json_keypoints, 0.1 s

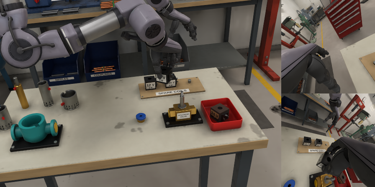R 435 -271 158, 1 0 -100, 75 66 0, 37, tips 15 22 124, 23 73 125, 5 74 125, -12 42 56, -28 39 51. L 622 1 134, 0 0 -100, -100 0 0, 96, tips 15 12 123, 26 -105 124, 5 -106 125, -16 -106 122, -40 -102 103. Camera 156 -1024 589, 21 82 -54, 95 -30 -8
{"right": {"points": [434.4, -270.3, 277.9, 413.9, -289.5, 157.8, 456.3, -251.9, 158.0], "thumb": [14.5, 21.8, 124.0], "index": [22.9, 73.4, 124.9], "middle": [5.0, 73.6, 124.7], "ring": [-11.7, 41.9, 56.3], "little": [-27.6, 39.3, 51.3]}, "left": {"points": [622.3, 1.5, 253.8, 564.4, 1.4, 133.8, 680.4, 1.5, 133.9], "thumb": [15.0, 12.0, 123.1], "index": [25.9, -105.4, 124.4], "middle": [5.0, -106.2, 125.3], "ring": [-16.1, -106.3, 121.7], "little": [-39.7, -102.0, 103.2]}}

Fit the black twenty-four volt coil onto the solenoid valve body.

{"right": {"points": [451.3, -303.3, 283.3, 442.0, -322.3, 163.3, 461.2, -284.8, 163.2], "thumb": [17.0, 41.4, 119.4], "index": [21.9, 63.2, 123.0], "middle": [5.0, 63.2, 121.8], "ring": [-11.4, 41.1, 56.7], "little": [-27.2, 39.0, 52.0]}, "left": {"points": [622.6, 1.6, 253.9, 564.7, 1.4, 133.9, 680.7, 1.7, 133.9]}}
